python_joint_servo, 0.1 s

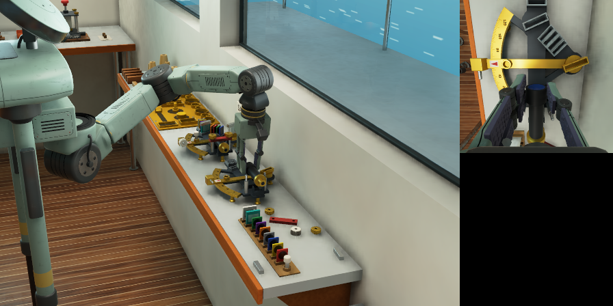R joints -34 109 75 100 71 108 25, 673 -132 88, 1 13 -99, 100 -10 0, 31. Torso joints 587. Base. Camera -28 -1547 776, 38 84 -38, 91 -41 1
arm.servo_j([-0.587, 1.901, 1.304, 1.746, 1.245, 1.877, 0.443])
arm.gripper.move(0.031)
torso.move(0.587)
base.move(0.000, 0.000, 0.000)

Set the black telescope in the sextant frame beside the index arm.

arm.servo_j([-0.590, 1.890, 1.314, 1.759, 1.255, 1.866, 0.442])
arm.gripper.move(0.023)
